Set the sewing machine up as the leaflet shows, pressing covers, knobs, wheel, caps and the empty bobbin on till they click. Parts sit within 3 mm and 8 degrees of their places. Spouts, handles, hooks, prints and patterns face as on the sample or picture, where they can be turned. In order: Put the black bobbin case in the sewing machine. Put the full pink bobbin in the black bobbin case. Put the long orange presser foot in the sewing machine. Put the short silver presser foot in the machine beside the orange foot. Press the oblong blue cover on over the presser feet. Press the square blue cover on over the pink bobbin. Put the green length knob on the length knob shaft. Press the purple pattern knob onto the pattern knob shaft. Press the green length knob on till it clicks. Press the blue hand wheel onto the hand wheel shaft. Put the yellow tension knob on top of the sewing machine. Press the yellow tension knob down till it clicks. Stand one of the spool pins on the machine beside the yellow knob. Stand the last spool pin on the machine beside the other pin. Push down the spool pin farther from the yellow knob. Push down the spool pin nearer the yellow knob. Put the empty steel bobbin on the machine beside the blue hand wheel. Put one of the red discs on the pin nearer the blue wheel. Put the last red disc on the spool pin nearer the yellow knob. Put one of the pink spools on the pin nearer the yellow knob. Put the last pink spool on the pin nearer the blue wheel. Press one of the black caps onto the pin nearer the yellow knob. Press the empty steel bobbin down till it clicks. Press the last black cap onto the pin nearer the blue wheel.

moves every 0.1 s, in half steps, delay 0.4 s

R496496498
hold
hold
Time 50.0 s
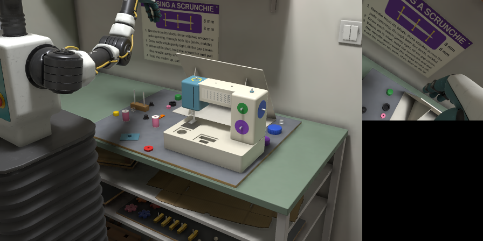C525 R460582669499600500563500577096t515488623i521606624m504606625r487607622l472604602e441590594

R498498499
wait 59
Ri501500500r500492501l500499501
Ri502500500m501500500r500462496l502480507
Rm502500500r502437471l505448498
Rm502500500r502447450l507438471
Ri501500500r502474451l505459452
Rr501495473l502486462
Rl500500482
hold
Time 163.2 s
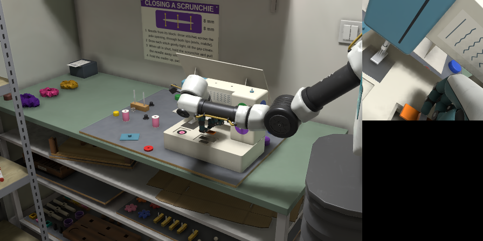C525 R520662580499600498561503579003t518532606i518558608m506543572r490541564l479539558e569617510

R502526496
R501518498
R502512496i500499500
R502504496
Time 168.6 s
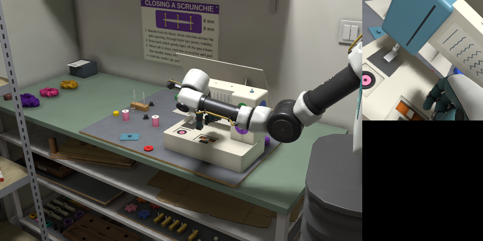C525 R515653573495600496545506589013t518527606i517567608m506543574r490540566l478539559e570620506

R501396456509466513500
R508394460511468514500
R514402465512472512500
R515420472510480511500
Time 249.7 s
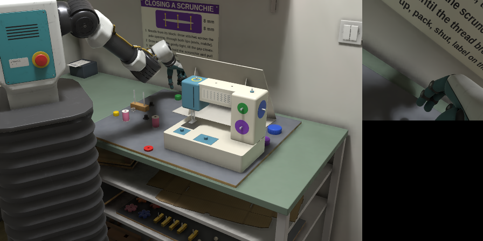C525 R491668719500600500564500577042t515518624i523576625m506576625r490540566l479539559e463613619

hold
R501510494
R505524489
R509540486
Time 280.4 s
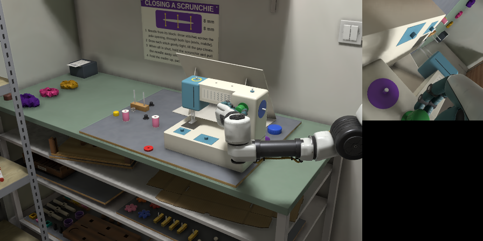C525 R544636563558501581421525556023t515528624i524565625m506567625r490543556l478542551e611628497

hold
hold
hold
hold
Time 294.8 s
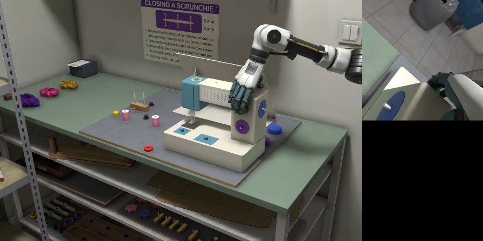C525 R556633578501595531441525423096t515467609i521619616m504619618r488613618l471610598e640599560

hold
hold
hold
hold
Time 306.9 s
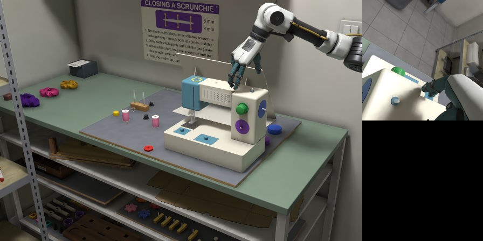C525 R553616587503594533421522443096t516488623i524606624m506606625r490540569l479538564e641591564

R486484540501534512500t500507500i500489500m500488500
R485484546500538513500t500506500i500495500m500495500
R487490547500540513500t500503500i500496500m500495500
R491496547500540513500t500505500i500499500m500499500
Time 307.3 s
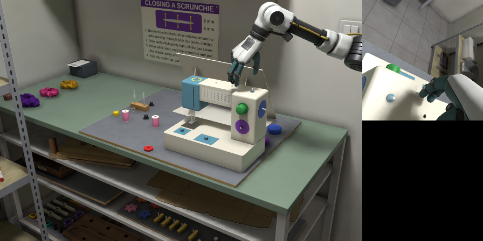C525 R552614591503594533415519451071t515505624i524590625m506592625r490540566l479539560e641590564

R501502549501540512500t500501500
R520514556505540509500i500499500m500499500
R540528561506540505500t500498500
R559546558508538502500
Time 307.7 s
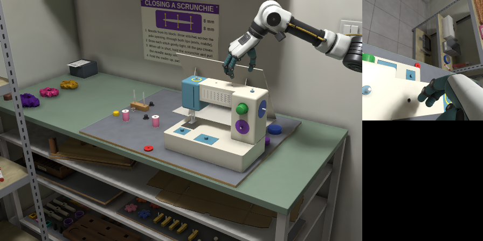C525 R550613599503595532405513472058t515511624i524584625m506584625r490540566l479539560e640590564

R563562545506534501500
R554584516500530504500
R542600491492528507500
R532610473484526510500
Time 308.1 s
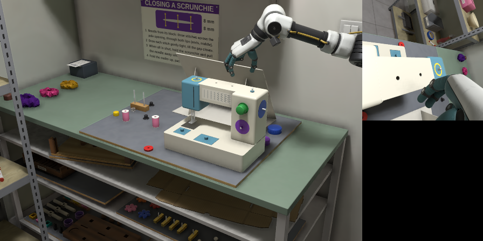C525 R554617610507594533400508498057t515511624i524583625m506583625r490540566l479539560e645589566

R530610465479524512500
R531608457475524515500
R533602454474524514500
R536598451474524514500
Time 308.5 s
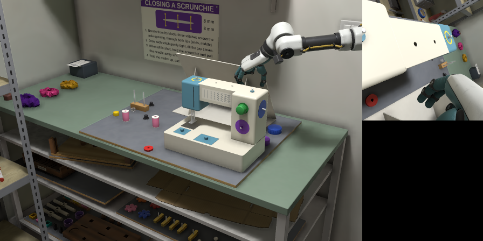C525 R564636612510595529402505519057t515511624i524583625m506583625r490540566l479539560e659578570

R535588453474522512500
R529568461481518509500
R520544472486512507500
R510522483492506503500
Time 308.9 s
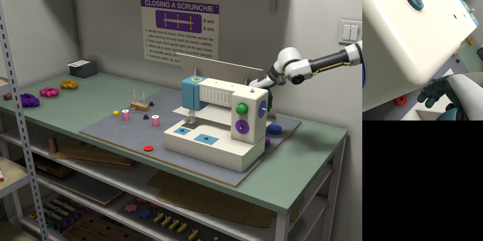C525 R569654605505599513405501532057t515511624i524583625m506583625r490540566l479539560e664583568

hold
hold
hold
hold
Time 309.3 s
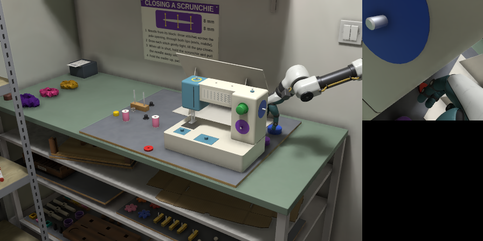C525 R574667598500600501409500542057t515511624i524583625m506583625r490540566l479539560e669592564

hold
R501494498
hold
hold
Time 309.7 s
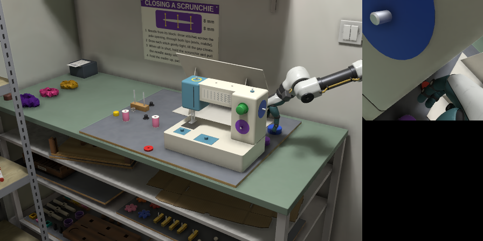C525 R574668598500600500409500542057t515511624i524583625m506583625r490540566l479539560e669593564

hold
hold
hold
hold
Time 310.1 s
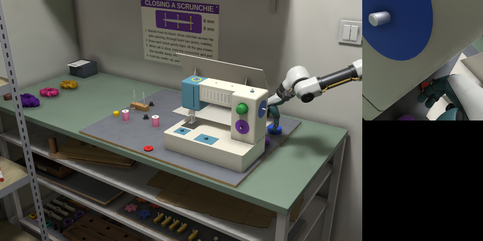C525 R574667598500600500409500542057t515511624i524583625m506583625r490540566l479539560e669592564

hold
hold
hold
hold
hold
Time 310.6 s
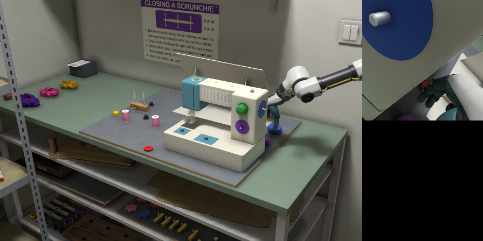C525 R574667598500600500409500542057t515511624i524583625m506583625r490540566l479539560e669592564

hold
hold
hold
hold
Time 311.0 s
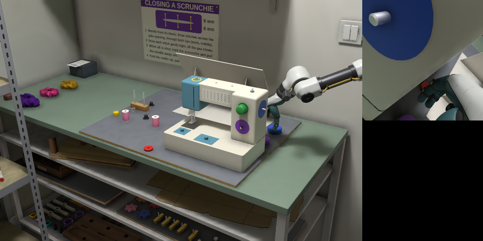C525 R574667598500600500409500542057t515511624i524583625m506583625r490540566l479539560e669592564

hold
hold
hold
R501510503
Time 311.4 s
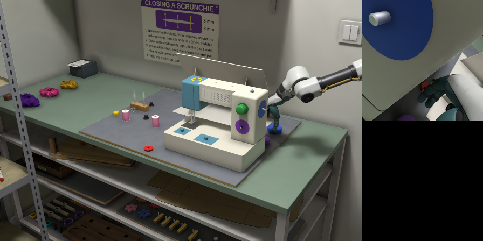C525 R574667598500600500409500542057t515511624i524583625m506583625r490540566l479539560e669592564

R502526505
R504542506
R502546505
R503540504
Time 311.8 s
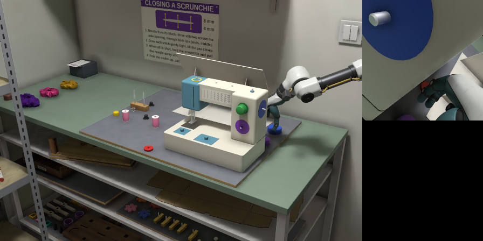C525 R574668598500600500409500542057t515511624i524583625m506583625r490540566l479539560e669592564

R502532501
R501524498
R499520497
R501514498
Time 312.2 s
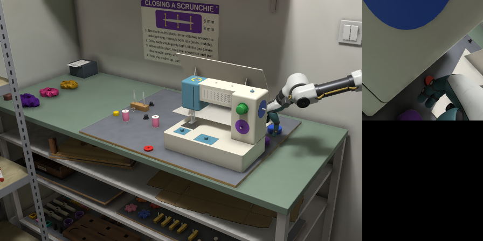C525 R575677600500600500409500542057t515511624i524583625m506583625r490540566l479539560e667604558

hold
hold
Rt500505500i500495500m500495500
hold
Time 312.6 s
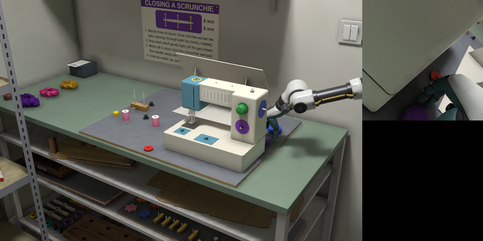C525 R575681600500600500409500542057t515511624i524583625m506583625r490540566l479539560e666607556

R499496497t500505500i500495500m500495500
Rt500504500i500495500m500495500
Rt500504500i500495500m500495500
Rt500504500i500494500m500495500
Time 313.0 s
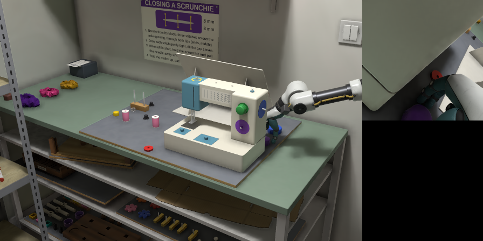C525 R575681600500600500409500542052t515513624i524580626m506581625r490540566l479539560e666608555

Rt500504500i500494500m500495500
Rt500499500i500500499m500495500
Rt500506499i499497499m500498499
Rt501518497i499492498m500494498r500500498l500500498
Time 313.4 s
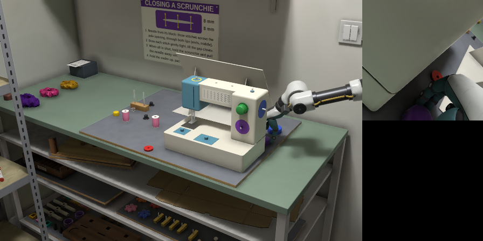C525 R575681600500600500409500542042t515517624i524574626m506574625r490540566l479539560e665608555

Rt502529493i499487497m500490496r500500497
Rt503529492i499485497m500488496r500500497l501500497
R501494498t503529492i498484496m500486495r500500497
R499482497r500500497l501501498
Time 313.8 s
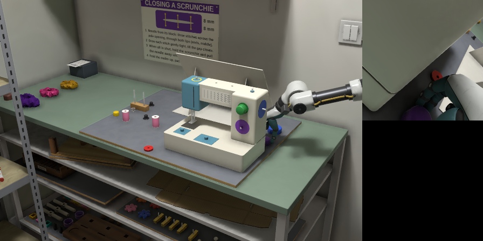C525 R575681600500600500409500542039t515518624i524573625m506572625r490540566l479539559e665608555

R499466497r500500497l501500498
R499452497r500500497l500500498
R501446498
R501444498r500501497l500500498
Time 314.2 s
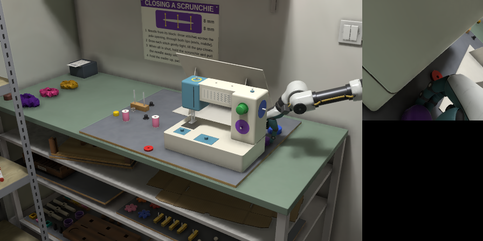C525 R575681600500600500409500542037t515520624i524572625m507572625r490540562l479539556e666608555

R501446498
R500462496l500501498
hold
Rt504528492r500501499
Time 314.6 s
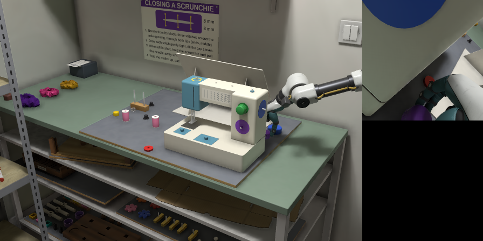C525 R575673600500600500409500542037t515520624i524572625m507572625r490540559l479540554e668601559

hold
Rl500501499
Rm499487496r499501499
hold
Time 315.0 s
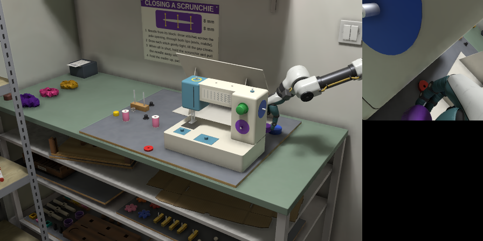C525 R575668600500600500409500542037t515520624i524572625m507572625r490541557l478541552e669592564

hold
hold
hold
R496484505507496499500
